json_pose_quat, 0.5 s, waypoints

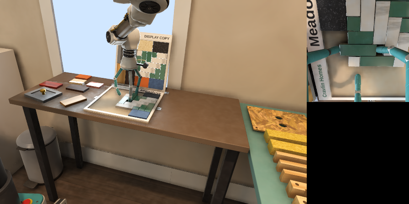R 404 -493 23, 1 3 -100, -69 72 2, 88, tips 0 -53 200, 45 28 200, -40 23 199. Base. Camera -523 -582 477, 88 -4 -47, -2 -100 5
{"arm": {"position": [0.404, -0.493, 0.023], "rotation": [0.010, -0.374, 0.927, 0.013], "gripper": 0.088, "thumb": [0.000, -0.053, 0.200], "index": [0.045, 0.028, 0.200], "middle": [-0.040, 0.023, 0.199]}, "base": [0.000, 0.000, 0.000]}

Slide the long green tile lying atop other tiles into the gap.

{"arm": {"position": [0.405, -0.493, 0.021], "rotation": [0.010, -0.374, 0.927, 0.012], "gripper": 0.098, "thumb": [0.000, -0.058, 0.200], "index": [0.050, 0.030, 0.200], "middle": [-0.046, 0.027, 0.199]}}
